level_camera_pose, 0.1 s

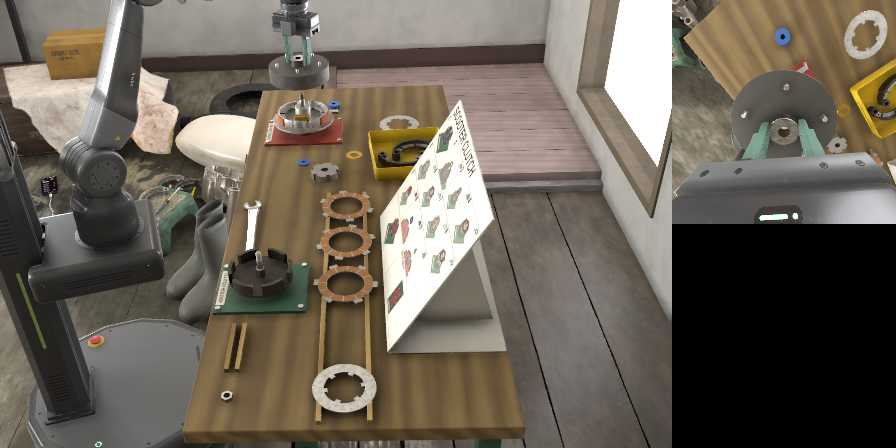R -128 723 1785, 0 100 0, 88 0 -48, 40. Base. Camera 929, -2 57 82, 100 4 0
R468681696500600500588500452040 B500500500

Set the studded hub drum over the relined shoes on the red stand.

R469689693500600500588500452000
